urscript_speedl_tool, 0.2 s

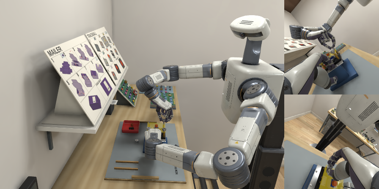R 128 573 1133, 0 100 0, 98 0 -18, 12, tips 16 34 124, 24 60 125, 7 61 125, -10 42 56, -22 42 51. L 82 644 1011, 2 81 59, -6 59 -81, 26, tips 15 -26 124, 24 -67 125, 6 -68 125, -10 -40 66, -22 -39 59. Base. Camera 1579, 1 36 93, 100 -2 0

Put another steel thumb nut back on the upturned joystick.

speedl(in_tool([0.001, 0.001, 0.022, 0.00, 0.00, 0.00]), a=5) # right
rq_move(255) # right
set_thumb([0.000, 0.000, 0.000]) # right
set_index([0.000, 0.000, 0.000]) # right
set_middle([0.000, 0.000, 0.000]) # right
set_ring([0.000, 0.000, 0.000]) # right
set_little([0.000, 0.000, 0.000]) # right
speedl(in_tool([0.000, 0.000, 0.000, 0.00, 0.00, 0.00]), a=5) # left
rq_move(224) # left
set_thumb([0.000, 0.000, 0.000]) # left
set_index([0.000, 0.000, 0.000]) # left
set_middle([0.000, 0.000, 0.000]) # left
set_ring([0.000, 0.000, 0.000]) # left
set_little([0.000, 0.000, 0.000]) # left
set_base([0.000, 0.000, 0.00])
